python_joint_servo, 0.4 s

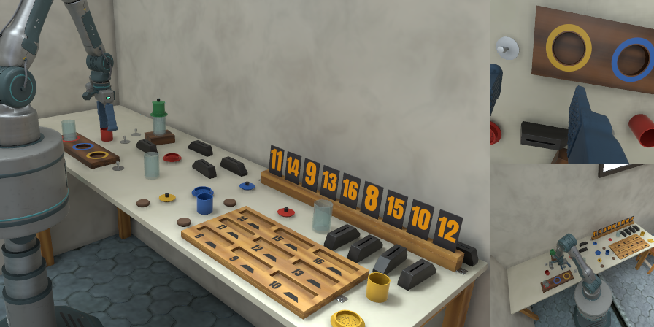R joints -28 28 128 1 23 27, 398 195 136, 0 1 -100, 0 100 1, 74. Torso joints 246. Base. Camera -262 -1631 740, 55 75 -37, 81 -58 3
arm.servo_j([-0.485, 0.487, 2.241, 0.018, 0.404, 0.469])
arm.gripper.move(0.074)
torso.move(0.246)
base.move(0.000, 0.000, 0.000)

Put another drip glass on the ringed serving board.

arm.servo_j([-0.248, 0.484, 2.270, -0.004, 0.380, 0.253])
